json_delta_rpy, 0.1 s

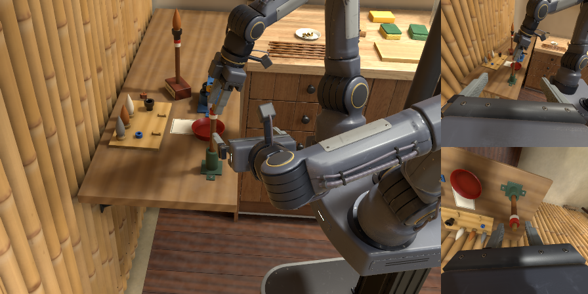R 431 -139 214, 31 4 -95, -15 99 0, 43. L 420 151 325, 5 -94 -33, -100 -5 -1, 110. Base. Camera 611 853 860, -16 -77 -61, -99 17 4

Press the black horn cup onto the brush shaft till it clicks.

{"right": {"position": {"x": -1.4, "y": -4.8, "z": 11.1}, "rotation": {"roll": -0.1, "pitch": 0.0, "yaw": -0.6}}}
